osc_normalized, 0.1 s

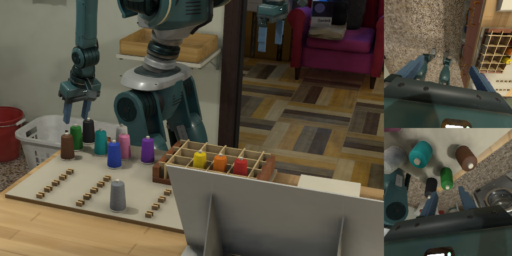R -20 -467 116, -29 10 -95, -31 -95 0, 50. L 410 -75 324, 0 0 -100, 0 -100 0, 110. Base. Camera 1154 -1819 772, -47 81 -36, 86 51 3

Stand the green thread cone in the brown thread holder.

[0.000, -0.002, -0.016, 0.000, 0.000, 0.000, 0.09, 0.000, 0.000, 0.000, 0.000, 0.000, 0.000, -1.00, 0.000, 0.000, 0.000]
